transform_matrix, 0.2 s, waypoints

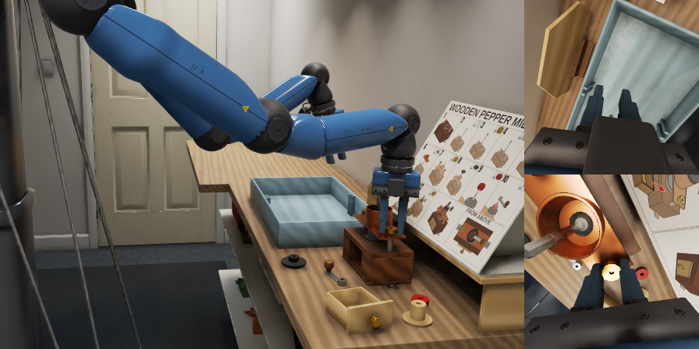R 663 -2 127, -1 0 -100, 94 -35 -1, 26. L 648 364 202, 29 -7 -95, -93 -24 -26, 25. Base. Camera 192 -1075 505, 17 96 -23, 99 -17 2
right matrix: 0.346 0.938 -0.008 0.663 0.938 -0.346 0.001 -0.002 -0.002 -0.007 -1.000 0.127; gripper: 0.026
left matrix: 0.208 -0.935 0.288 0.648 -0.969 -0.238 -0.072 0.364 0.136 -0.264 -0.955 0.202; gripper: 0.025
base: 0.000 0.000 0.000

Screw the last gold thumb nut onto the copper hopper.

right matrix: 0.704 0.710 -0.012 0.662 0.710 -0.704 -0.003 -0.002 -0.011 -0.007 -1.000 0.125; gripper: 0.041
left matrix: 0.208 -0.935 0.288 0.648 -0.969 -0.238 -0.072 0.364 0.136 -0.263 -0.955 0.202
